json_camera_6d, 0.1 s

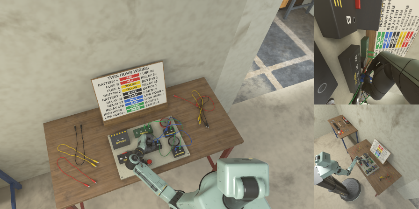R -18 244 1657, 76 4 65, -35 -82 46, 0, tips 22 45 129, 25 67 132, 8 54 76, -13 51 67. Base. Camera 1574, 3 -56 -83
{"arm": {"position": [-0.018, 0.244, 1.657], "rotation": [-0.550, 0.576, 0.605, -0.352, -0.817, 0.457], "gripper": 0.000, "thumb": [0.022, 0.045, 0.129], "index": [0.025, 0.067, 0.132], "middle": [0.008, 0.054, 0.076], "ring": [-0.013, 0.051, 0.067]}, "base": [0.000, 0.000, 0.000]}

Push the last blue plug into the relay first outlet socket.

{"arm": {"position": [-0.020, 0.246, 1.659], "rotation": [-0.552, 0.578, 0.601, -0.354, -0.815, 0.459], "gripper": 0.000, "thumb": [0.027, 0.068, 0.115], "index": [0.030, 0.044, 0.115], "middle": [0.008, 0.054, 0.076], "ring": [-0.014, 0.051, 0.067]}, "base": [0.000, 0.000, 0.000]}
